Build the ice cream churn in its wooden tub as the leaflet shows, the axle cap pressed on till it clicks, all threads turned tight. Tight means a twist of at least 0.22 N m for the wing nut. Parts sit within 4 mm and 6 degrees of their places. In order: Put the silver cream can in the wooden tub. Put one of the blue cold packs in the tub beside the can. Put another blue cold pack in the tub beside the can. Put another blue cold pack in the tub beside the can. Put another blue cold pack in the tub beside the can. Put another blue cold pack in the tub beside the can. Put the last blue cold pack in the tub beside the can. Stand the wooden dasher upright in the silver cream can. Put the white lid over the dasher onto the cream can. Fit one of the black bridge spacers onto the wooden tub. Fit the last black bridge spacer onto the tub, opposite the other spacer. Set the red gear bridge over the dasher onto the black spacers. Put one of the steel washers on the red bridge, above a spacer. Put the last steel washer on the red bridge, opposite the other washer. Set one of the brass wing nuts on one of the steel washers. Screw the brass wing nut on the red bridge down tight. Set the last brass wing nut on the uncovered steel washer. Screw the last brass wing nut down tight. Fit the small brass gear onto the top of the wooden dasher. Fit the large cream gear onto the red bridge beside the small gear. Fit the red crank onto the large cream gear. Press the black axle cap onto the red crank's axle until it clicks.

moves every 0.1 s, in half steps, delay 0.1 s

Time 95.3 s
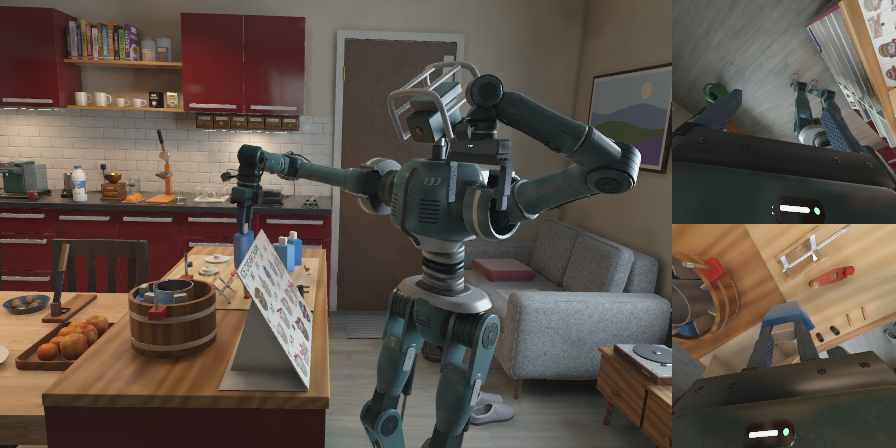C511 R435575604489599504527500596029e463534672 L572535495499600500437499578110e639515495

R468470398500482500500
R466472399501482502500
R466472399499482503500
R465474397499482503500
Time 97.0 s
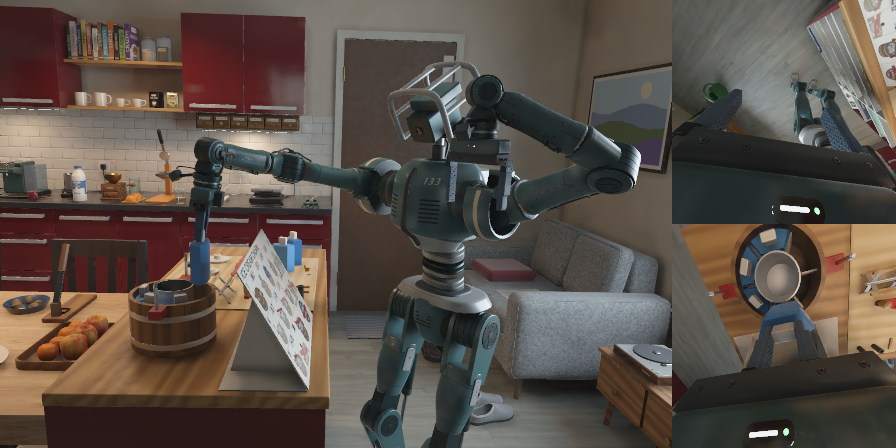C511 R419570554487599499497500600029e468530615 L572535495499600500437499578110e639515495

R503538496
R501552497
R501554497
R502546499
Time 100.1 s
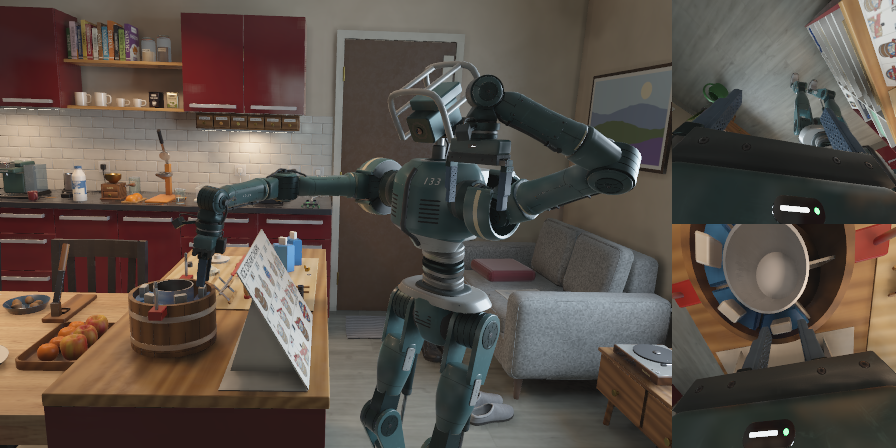C511 R420598555487599500497500600037e463543622 L572535495499600500437499578110e639515495

R522476600502506504500e478478618
R525490605502506504500e488490620
R524496608502506504500e497498616
R524500608502506504500e506500612
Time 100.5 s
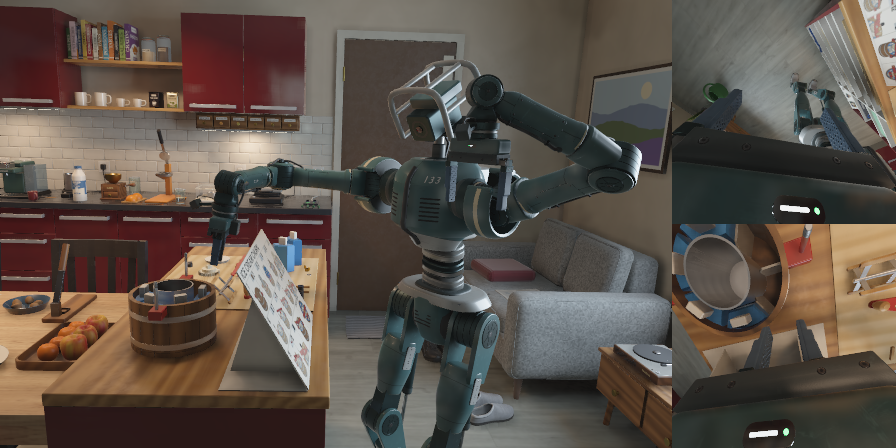C511 R425591579482598501502499600034e458538652 L572535495499600500437499578110e639515495

R526500607502506504500
R526500607504506503500
R524500608504508503500
R524500608502508504500
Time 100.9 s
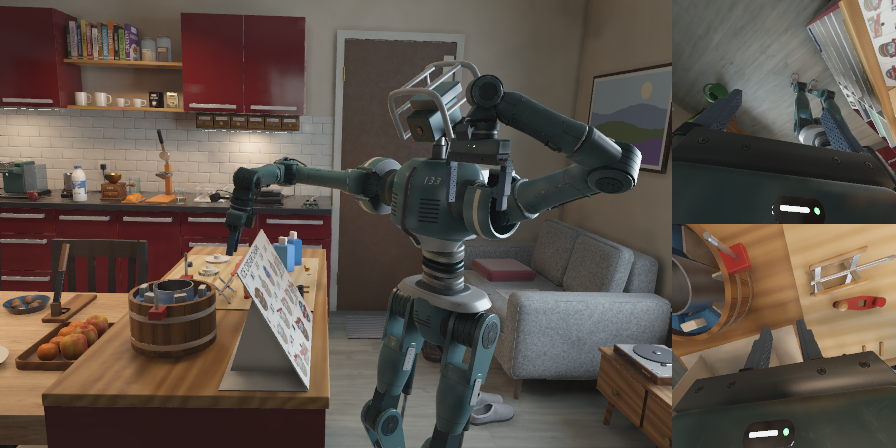C511 R430590602478598503506498600034e463539675 L572535495499600500437499578110e639515495

R524498608500506504500
R524498608502506504500
R523500606503506505500
R524500608503506505500
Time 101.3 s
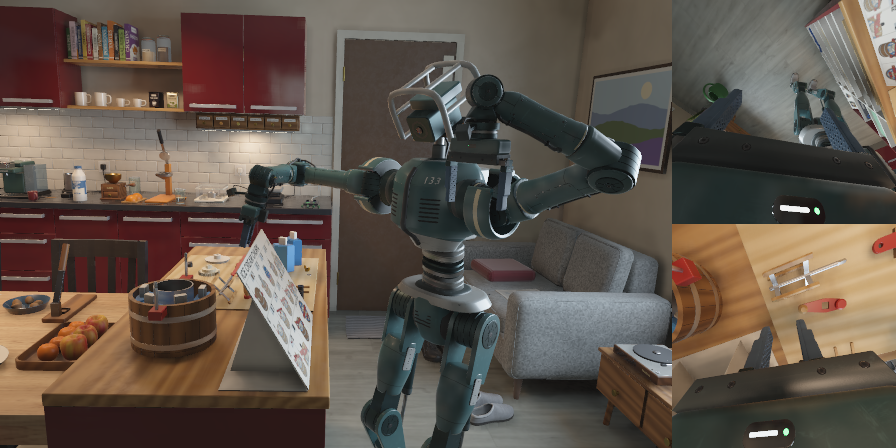C511 R436590625475597505512498599034e474542696 L572535495499600500437499578110e639515495

R524498608502506504500
R523498606502506504500
R523500606503506505500
R523500606501506506500e600528563
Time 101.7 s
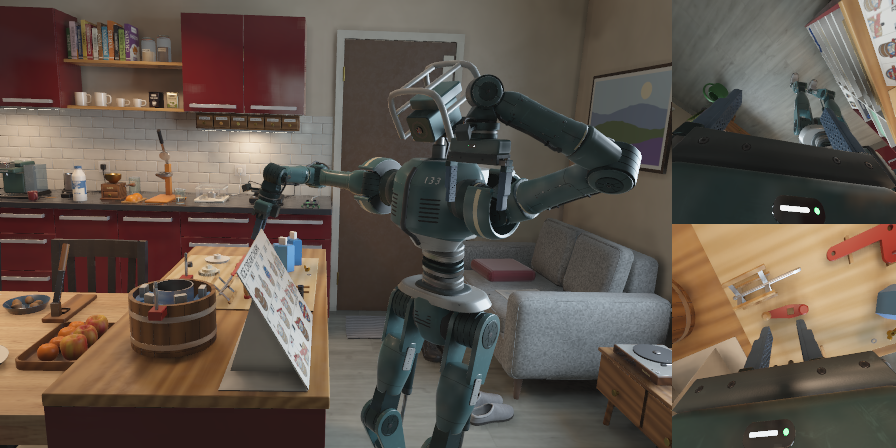C511 R440590646472596506515498599034e488545710 L572535495499600500437499578110e639515495

R523498606501506506500e602534554
R523498606501506506500
R523498606503506505500
R523498606503506505500
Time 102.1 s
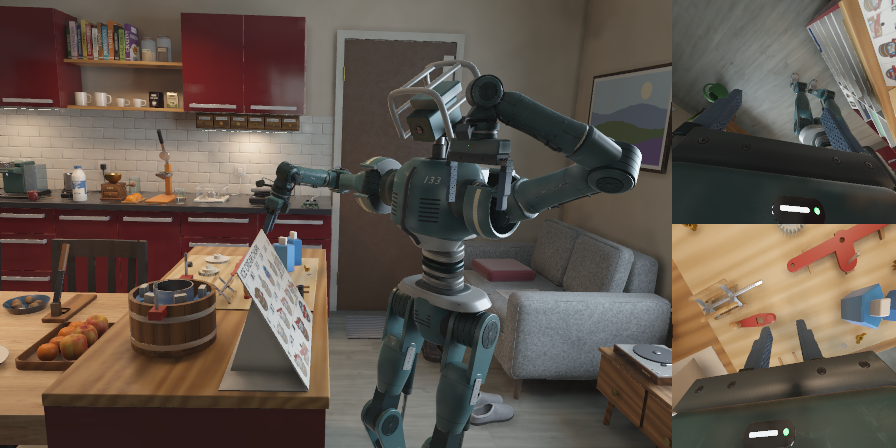C511 R446590669467594508520499598034e510551722 L572535495499600500437499578110e639515495

R523500606501506506500e605522517
R523506606500506504500e596522508
R522512604500506504500e590524500
R519522588502506504500
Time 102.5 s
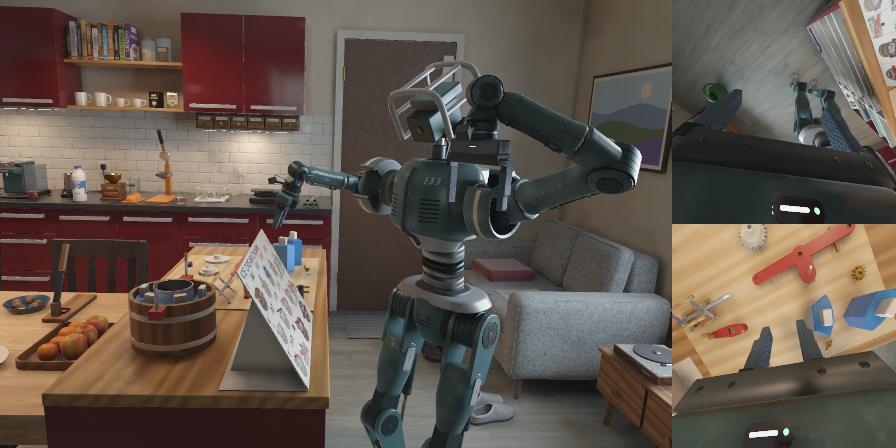C511 R451590692464593509524500597034e533556726 L572535495499600500437499578110e639515495

R516532568502504504500
R510532540502502504500
R504526518
R500514504
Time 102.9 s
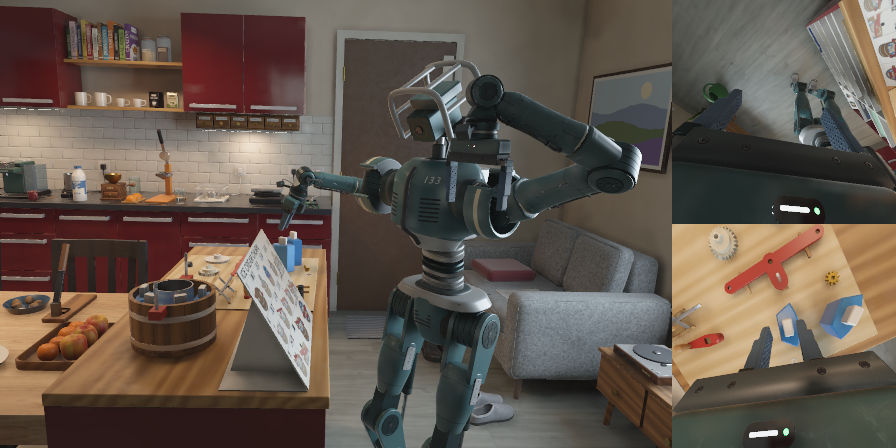C511 R455596707461592511527500596034e546559724 L572535495499600500437499578110e639515495

hold
hold
hold
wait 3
R500516500500502500500
